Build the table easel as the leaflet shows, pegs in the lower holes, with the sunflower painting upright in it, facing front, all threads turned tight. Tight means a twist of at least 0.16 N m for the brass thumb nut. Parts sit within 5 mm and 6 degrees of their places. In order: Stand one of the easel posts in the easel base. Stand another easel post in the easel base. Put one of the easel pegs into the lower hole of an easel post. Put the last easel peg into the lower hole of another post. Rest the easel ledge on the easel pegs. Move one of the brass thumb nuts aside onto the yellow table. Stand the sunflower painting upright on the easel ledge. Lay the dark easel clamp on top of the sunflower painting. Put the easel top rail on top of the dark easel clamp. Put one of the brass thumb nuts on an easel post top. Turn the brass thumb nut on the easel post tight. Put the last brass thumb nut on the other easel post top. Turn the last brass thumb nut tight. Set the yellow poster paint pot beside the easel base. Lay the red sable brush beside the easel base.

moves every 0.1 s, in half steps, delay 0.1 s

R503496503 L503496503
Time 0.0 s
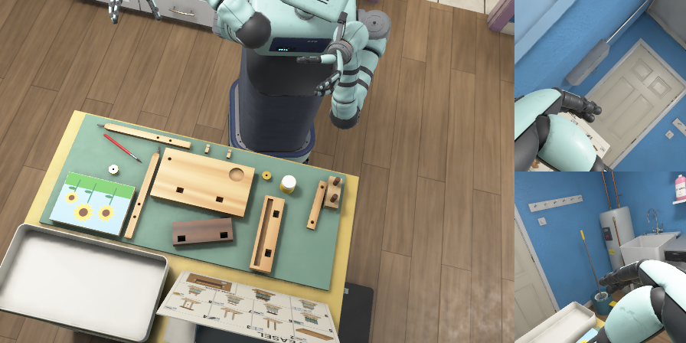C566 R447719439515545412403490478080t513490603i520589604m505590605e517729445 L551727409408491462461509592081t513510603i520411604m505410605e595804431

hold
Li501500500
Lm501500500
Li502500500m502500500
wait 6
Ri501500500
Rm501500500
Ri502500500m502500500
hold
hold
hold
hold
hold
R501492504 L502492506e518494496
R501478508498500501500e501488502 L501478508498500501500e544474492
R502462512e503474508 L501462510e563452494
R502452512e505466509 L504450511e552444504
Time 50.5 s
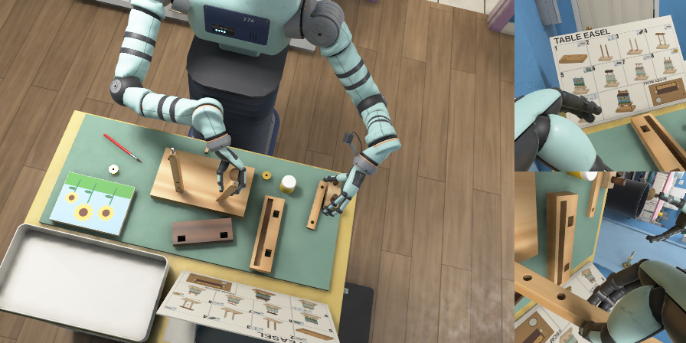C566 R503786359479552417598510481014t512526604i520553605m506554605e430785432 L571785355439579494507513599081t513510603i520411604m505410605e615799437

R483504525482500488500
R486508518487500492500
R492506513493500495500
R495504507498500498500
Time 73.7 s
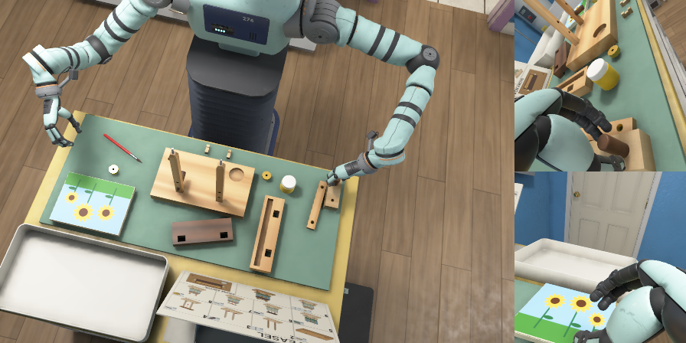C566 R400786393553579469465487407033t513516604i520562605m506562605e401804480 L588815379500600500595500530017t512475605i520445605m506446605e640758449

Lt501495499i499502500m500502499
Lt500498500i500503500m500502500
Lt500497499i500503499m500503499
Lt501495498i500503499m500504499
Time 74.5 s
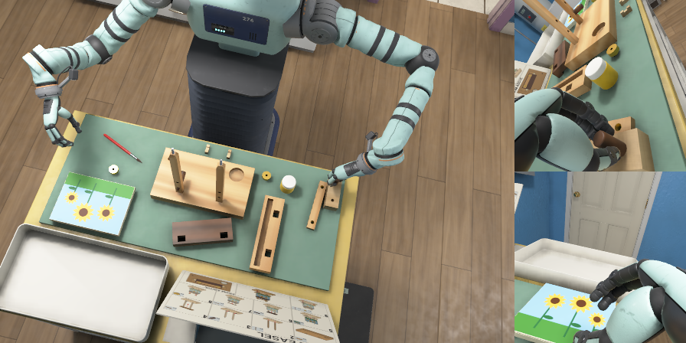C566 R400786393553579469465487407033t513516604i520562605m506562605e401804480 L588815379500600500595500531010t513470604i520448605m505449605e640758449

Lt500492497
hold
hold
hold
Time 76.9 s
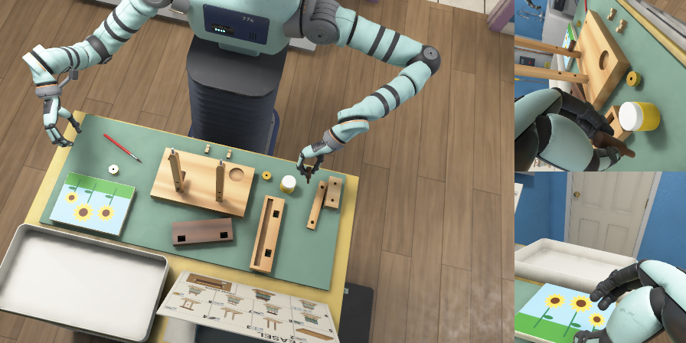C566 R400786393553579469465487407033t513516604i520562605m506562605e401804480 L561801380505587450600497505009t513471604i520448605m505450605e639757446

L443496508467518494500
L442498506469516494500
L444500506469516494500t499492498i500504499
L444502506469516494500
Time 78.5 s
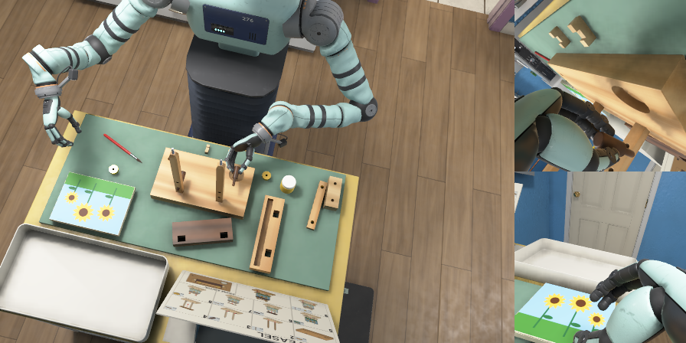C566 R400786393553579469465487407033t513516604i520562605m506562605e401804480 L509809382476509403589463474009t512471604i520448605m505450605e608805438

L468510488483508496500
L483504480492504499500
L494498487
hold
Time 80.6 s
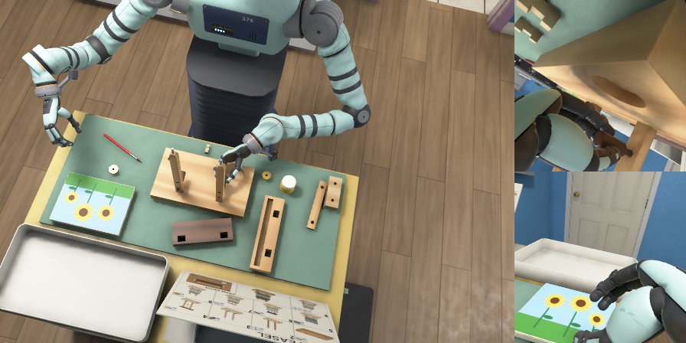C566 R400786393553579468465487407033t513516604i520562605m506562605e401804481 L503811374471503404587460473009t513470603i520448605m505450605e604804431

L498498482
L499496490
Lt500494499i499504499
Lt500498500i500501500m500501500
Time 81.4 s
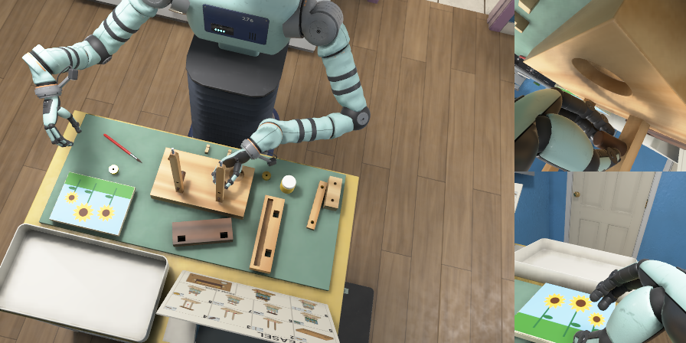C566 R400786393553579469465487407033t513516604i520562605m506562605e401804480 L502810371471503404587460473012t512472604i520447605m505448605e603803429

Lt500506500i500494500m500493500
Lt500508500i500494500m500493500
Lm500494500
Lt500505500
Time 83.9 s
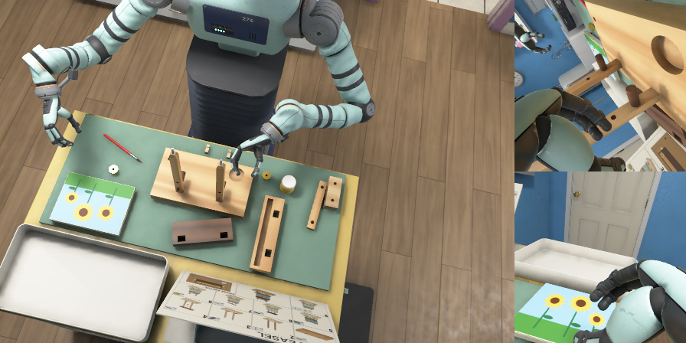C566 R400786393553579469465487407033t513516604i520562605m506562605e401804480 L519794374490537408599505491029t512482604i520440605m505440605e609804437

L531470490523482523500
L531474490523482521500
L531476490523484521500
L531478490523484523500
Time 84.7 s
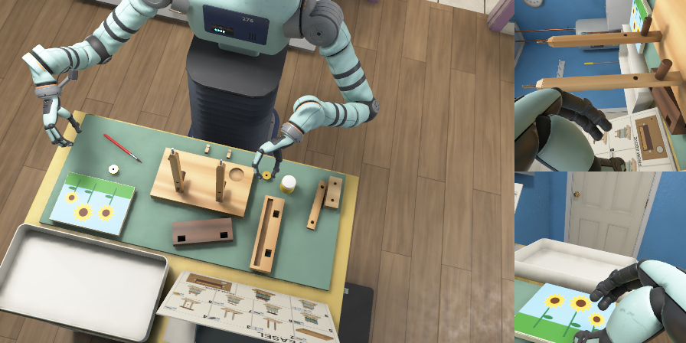C566 R400786393553579469465487407033t513516604i520562605m506562605e401804480 L533786369493566425591535523029t512482604i520440605m505440605e611802437

L533492487523484523500
L533494489523484523500
L533496489523484521500e501504506
L533496489523482521500
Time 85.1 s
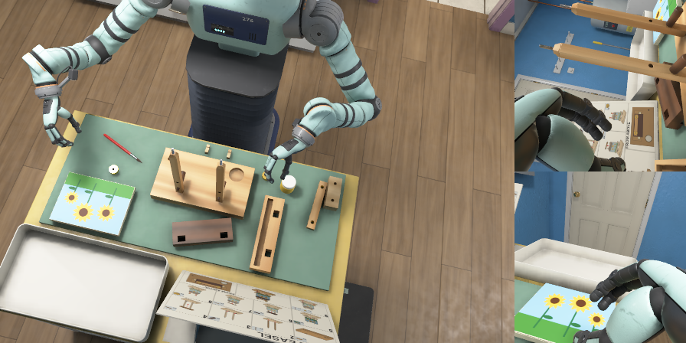C566 R400786393553579469465487407033t513516604i520562605m506562605e401804480 L539785367489577438580544540029t512482604i520440605m505440605e612802438

L533496489523482523500
L533496489523484523500
L533496489523484523500
L533496489523484521500
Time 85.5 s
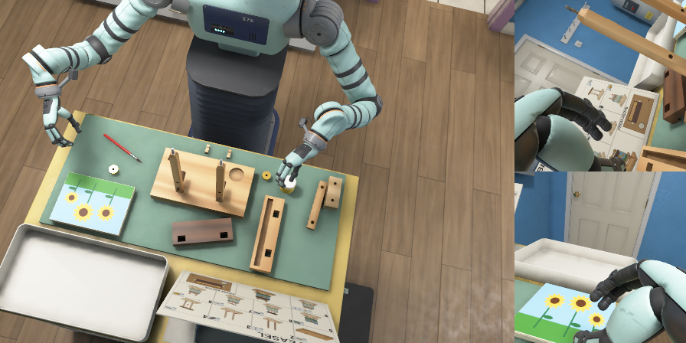C566 R400786393553579469465487407033t513516604i520562605m506562605e401804480 L546785364482585451566547558029t512482604i520440605m505440605e614801439

L533496489523484521500
L533496489523484523500
L533496491523484523500
L535498491523484521500
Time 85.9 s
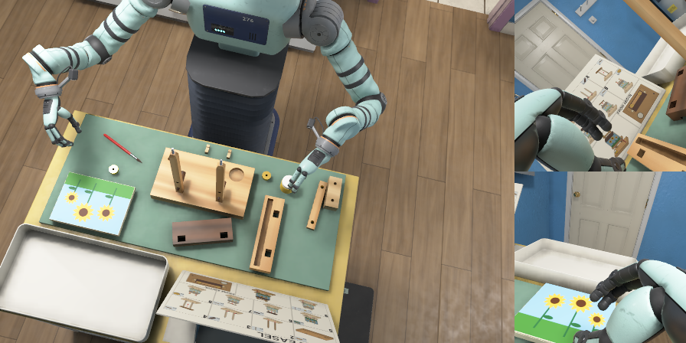C566 R400786393553579469465487407033t513516604i520562605m506562605e401804480 L554785362470589466548544576029t512482604i520440605m505440605e616799440

L533498489523484521500
L533496489523484523500e504494499
L533496489523484523500e504494499
L533498489523484523500e508492499
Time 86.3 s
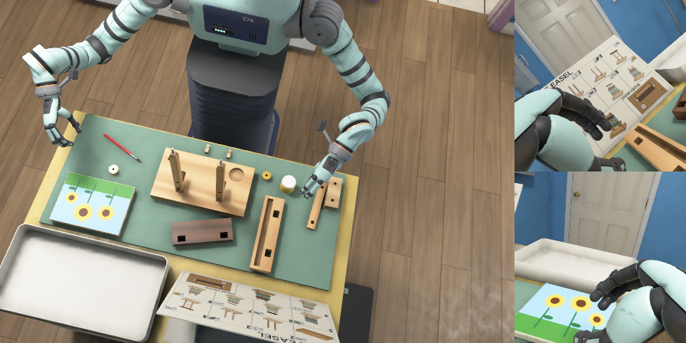C566 R400786393553579469465487407033t513516604i520562605m506562605e401804481 L560785360460589477533537587029t512482604i520440605m505440605e618797440

L533498491525484521500e510490499
L533498491525484521500e510488499
L533498489523484523500
L533500491523484521500
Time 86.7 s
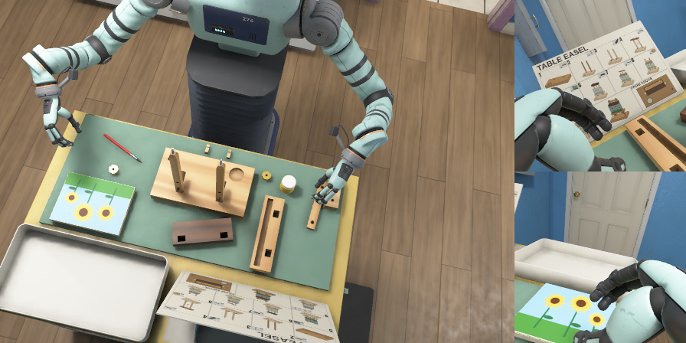C566 R400786393553579469465487407033t513516604i520562605m506562605e401804480 L567785357447584489517524596029t512482604i520440605m505440605e621795440

L529498492521486519500
L518496496512490513500
hold
hold
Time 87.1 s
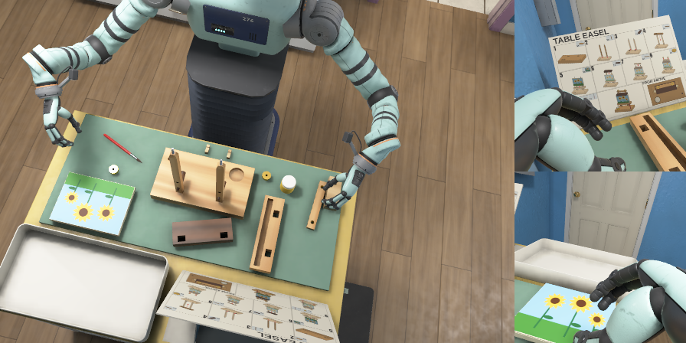C566 R400786393553579469465487407033t513516604i520562605m506562605e401804481 L571785356438578494506513599029t512482604i520440605m505440605e622793440

hold
L500498502
L500500500t500504500i500496500m500497500
L490504485503490495500t500509500i500491500m500491500
L478510469507480493500t500514500i500486500m500486500
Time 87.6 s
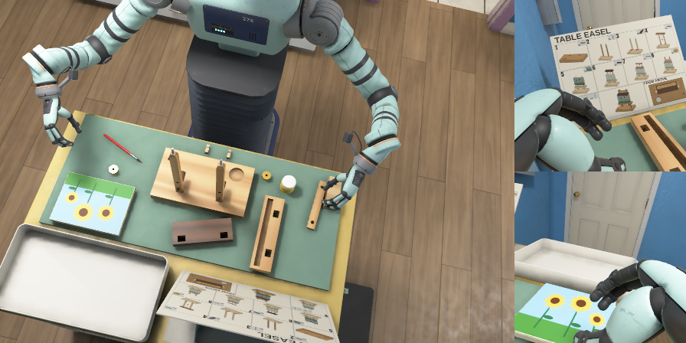C566 R400786393553579469465487407033t513516604i520562605m506562605e401804481 L571786355439579493505512599032t512483604i520438605m505438605e622793439

L468514456511474490500t501517500i500483500m500483500
L463516449511470488500t501516500i499486500m500483500e464492442
L460518447511468488500t500512500
L461518449511466488500t500507500i500494500
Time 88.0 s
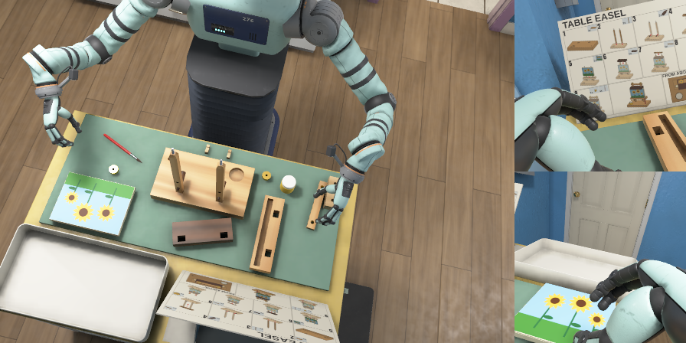C566 R400786393553579469465487407033t513516604i520562605m506562605e401804480 L564790344447584489486504599069t513501604i520420605m505419605e615791428

L463516455511466488500
L464516460511468490500
L467518466513468488500
L468518470513468488500
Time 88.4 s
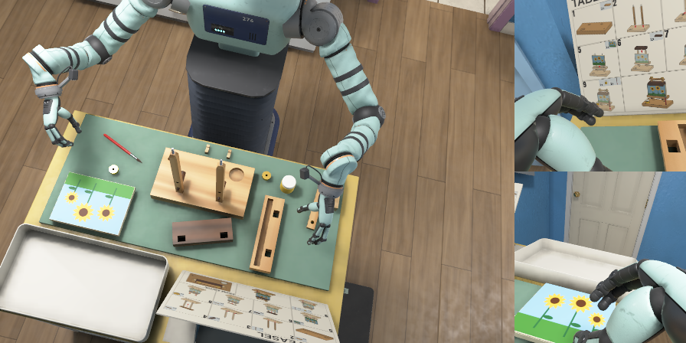C566 R400786393553579469465487407033t513516604i520562605m506562605e401804481 L556795334457589485462497593078t513506604i520415605m505415605e604788416

L468518476511468488500
L469518482511468488500
L470518486511468488500
L470518490511468488500
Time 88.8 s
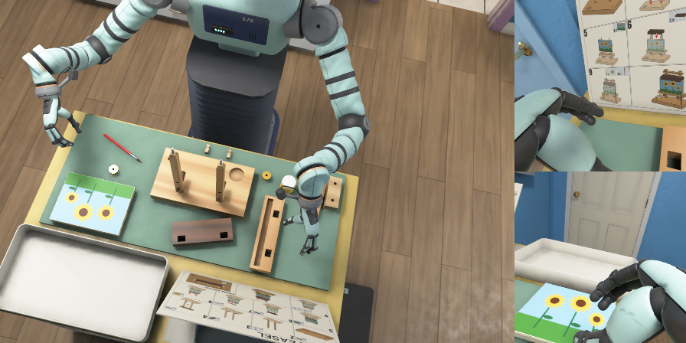C566 R400786393553579469465487407033t513516604i520562605m506562605e401804481 L550800329469594484441494580078t513506604i520415605m505415605e590787409

L473518496513468488500
L474518502513468488500
L475518506511468488500
L475518509511470488500
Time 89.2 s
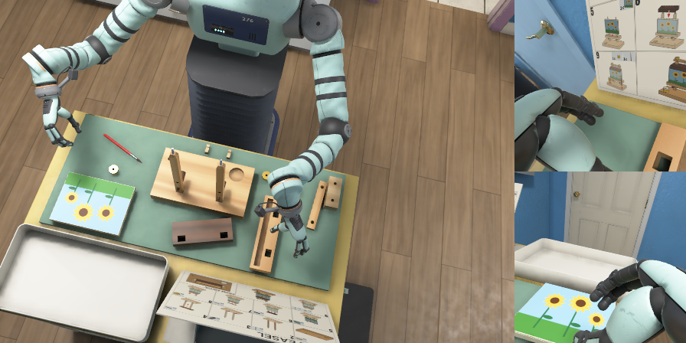C566 R400786393553579469465487407033t513516604i520562605m506562605e401804481 L544805328481597487422493563078t513506604i520415605m505415605e575786405

L476520515513470490500
L478518519513468490500
L481518523511468488500
L481518525511468488500
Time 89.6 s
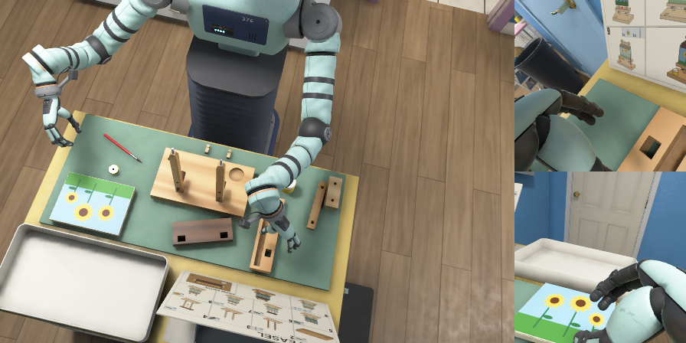C566 R400786393553579469465487407033t513516604i520562605m506562605e401804481 L539810331491599493409495542078t513506604i520415605m505415605e561786404

L481518525513470488500e428490506
L483516523511474490500e434488505
L490510516505484493500e462490503
L499502508
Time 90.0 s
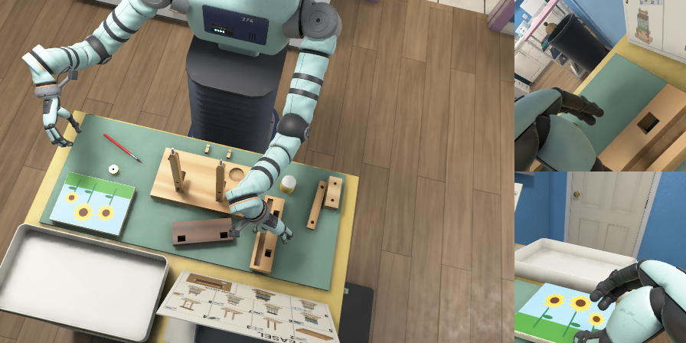C566 R399786393553579469465487407033t513516604i520562605m506562605e400804481 L535814336499600500402499521078t513506604i520415605m505415605e548785406

L503496504500500500500
hold
L503498504
L503512504
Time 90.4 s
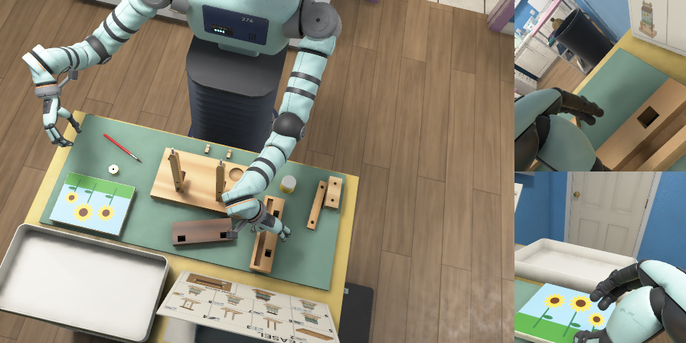C566 R400786393553579469465487407033t513516604i520562605m506562605e400804481 L535814336500600500402500521078t513506604i520415605m505415605e548785406

L500524502
L500528502
L503526504t500496500i500502500m500503500
L503524504t500494500i500505500m500506500
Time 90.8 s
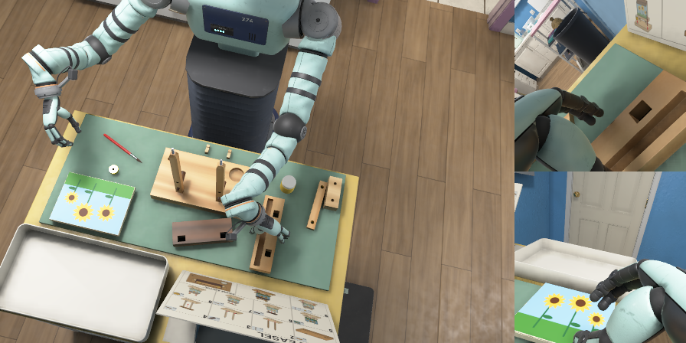C566 R400786393553579469465487407033t513516604i520562605m506562605e400804481 L535821336500600500402500521077t513505604i520416606m505416605e549786406

L503520504
L503510504t500495500i500504500m500505500
Lt500494500i500504500m500505500
Lt500494500i500504500m500505500
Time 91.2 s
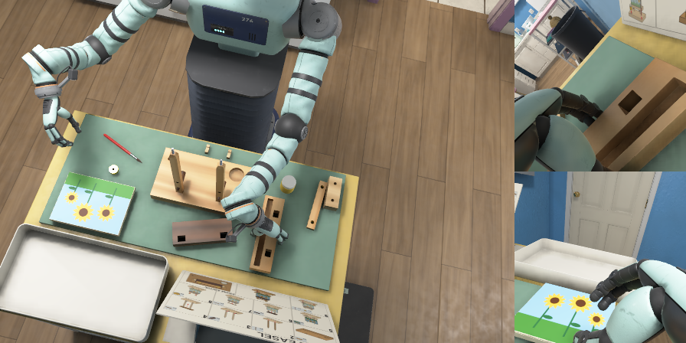C566 R400786393553579469465487407033t513516604i520562605m506562605e400804481 L535824336500600500402500521066t513499604i520421606m505422605e549786406

Lt500494500i500504500m500505500
Lt500499500i500504500m500505500
Li500504500m501500500
Li500504500
Lt500491500i500502500m500503500
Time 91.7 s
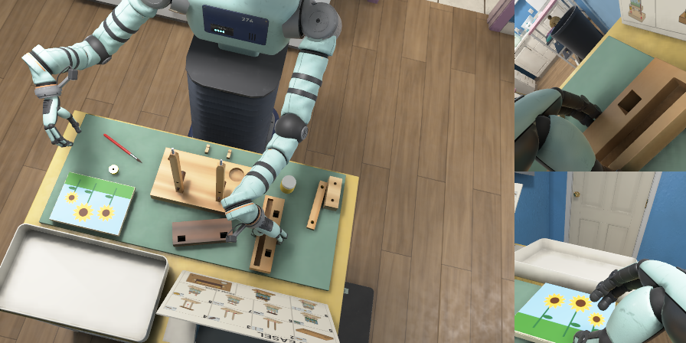C566 R400786393553579469465487407033t513516604i520562605m506562605e400804481 L535824336500600500402500521057t513495604i520426605m506426605e549786406

Lt501481499i499506500m499508499
Lt501474497i499509500m499512498
Li499510500
Li499512500m500512499
Lm500513498
L503494504
L501484504
L501472504
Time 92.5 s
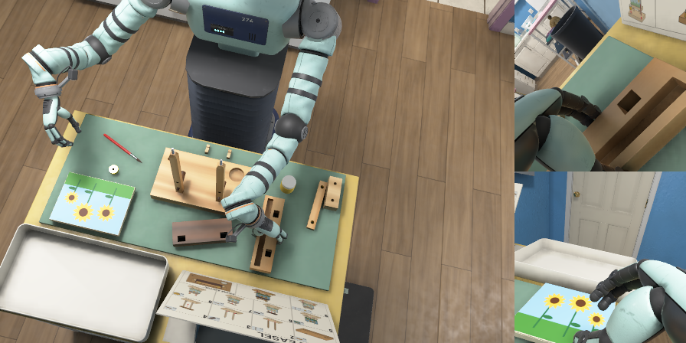C566 R400786393553579469465487407033t513516604i520562605m506562605e400804481 L535824336500600500402500521055t513494605i520427606m505427605e549786406

L503468504
L503470504
L502480502
L502490502
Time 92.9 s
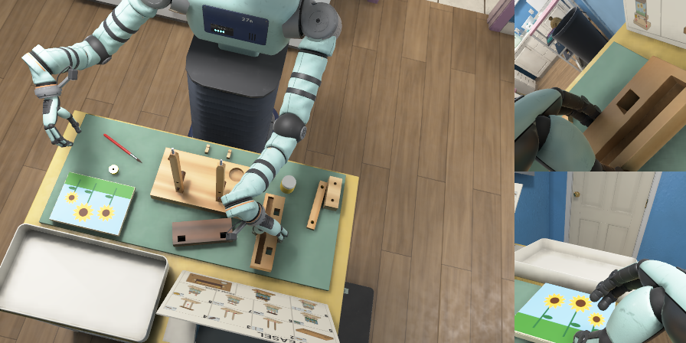C566 R400786393553579469465487407033t513516604i520562605m506562605e400804481 L535818336500600500402500521055t513494605i520427606m505427605e548786406

hold
hold
hold
hold
L503494506
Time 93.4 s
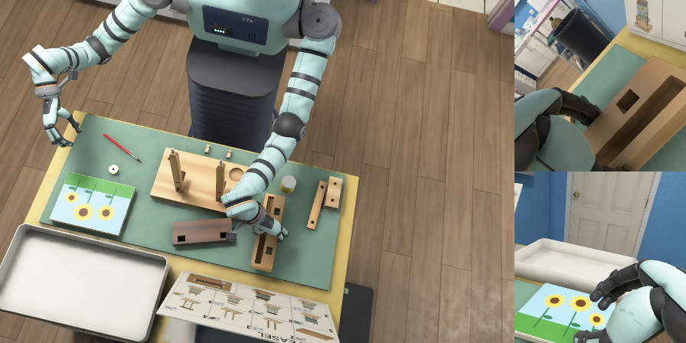C566 R400786393553579469465487407033t513516604i520562605m506562605e400804481 L535818336500600500402500521055t513494605i520427606m505427605e548785406

hold
hold
hold
Le505490493
hold
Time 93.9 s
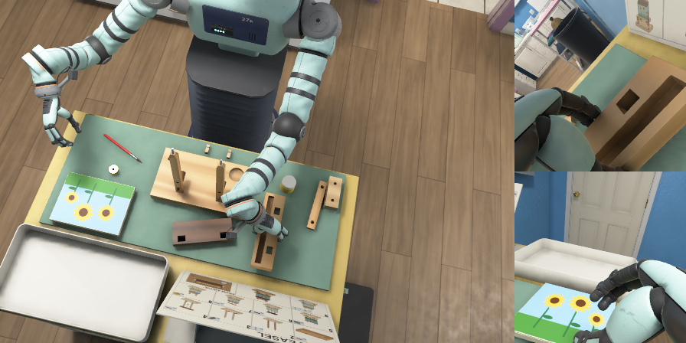C566 R400786393553579469465487407033t513516604i520562605m506562605e401804481 L535818336500600500402500521055t513494605i520427606m505427605e548785406

Le513488490
L500480498500504500500
L497456492500512500500
L494432485500520500500
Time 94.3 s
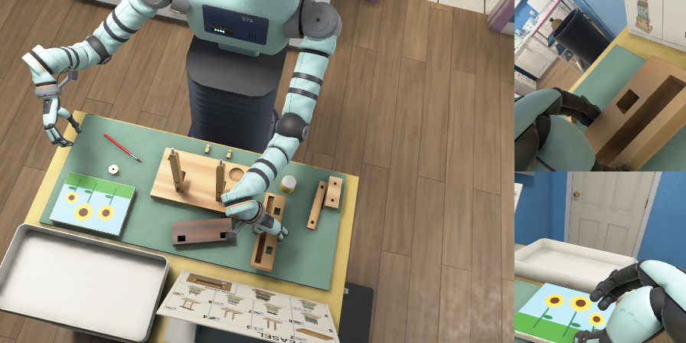C566 R400786393553579469465487407033t513516604i520562605m506562605e401804481 L534815336500600500403500523055t513494605i520427606m505427605e550783405

L491412479502526500500
L489400475502528500500e504440471
L488398473500530500500e508432471
L488396473500530500500e505428475
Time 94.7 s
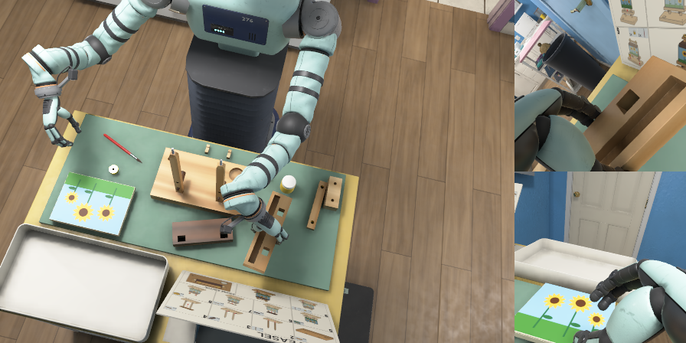C566 R399786393553579469465487407033t513516604i520562605m506562605e400804481 L532797330501600501409500542055t513494605i520427606m505427605e550772399

L489396477500530500500e501424480
L484396484500532500500e498428484
L477396493500534500500e494430489
L468400504500534500500
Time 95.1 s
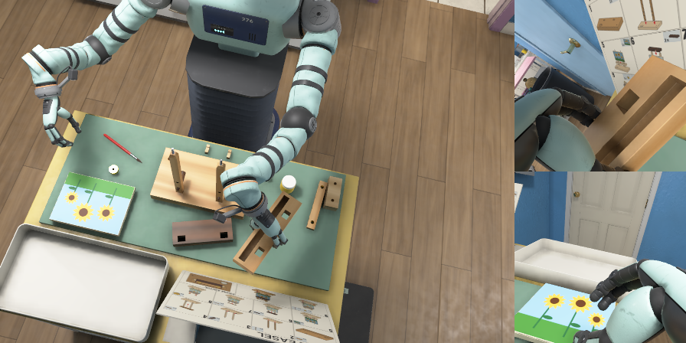C566 R400786393553579469465487407033t513516604i520562605m506562605e400804481 L528774325501600501422500563055t513494605i520427606m505427605e550756396

L461402513500534500500
L455406524500534500500t500477497m500512498
L452412533500532500500
L449416539502532500500
